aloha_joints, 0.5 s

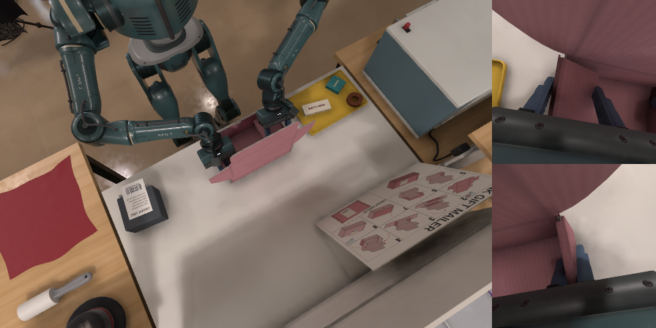R joints 75 21 -93 90 48 -73 77, 552 -47 887, 48 0 -88, 0 -100 0, 9. L joints 80 44 -94 104 54 -63 69, 549 162 927, 51 -9 -86, -4 -100 9, 61. Torso joints 422. Base. Camera 845 -88 1826, -29 11 -95, 48 87 -4
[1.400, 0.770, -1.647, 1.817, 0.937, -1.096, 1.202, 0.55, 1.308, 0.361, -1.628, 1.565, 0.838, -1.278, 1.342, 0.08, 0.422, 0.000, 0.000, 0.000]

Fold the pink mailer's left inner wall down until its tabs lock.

[1.353, 0.722, -1.681, 1.768, 0.846, -1.130, 1.260, 0.40, 1.303, 0.365, -1.630, 1.567, 0.818, -1.264, 1.351, 0.21, 0.422, 0.000, 0.000, 0.000]
